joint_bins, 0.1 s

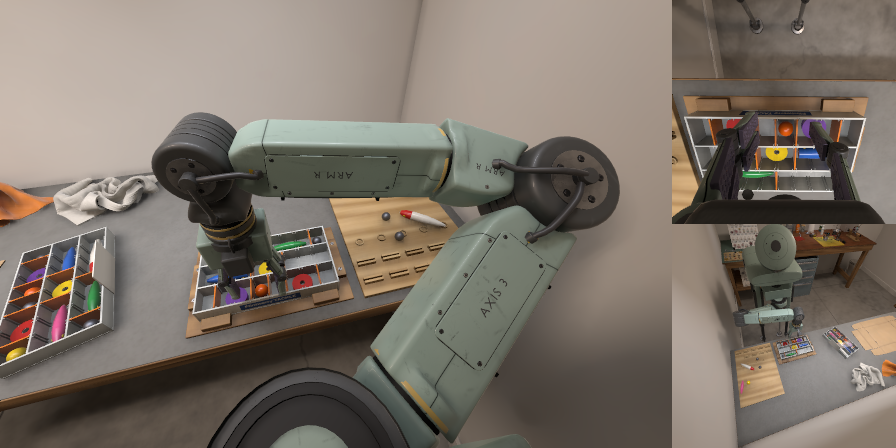R joints 65 109 -61 139 -56 93 79, 485 56 878, 0 0 -100, -1 100 0, 64. Torso joints 531. Base. Head -14 46. Camera 234 -19 1261, 67 -17 -72, -24 -97 0

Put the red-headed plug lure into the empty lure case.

136 122 129 127 126 134 115 50 128 128 128 128 128 128
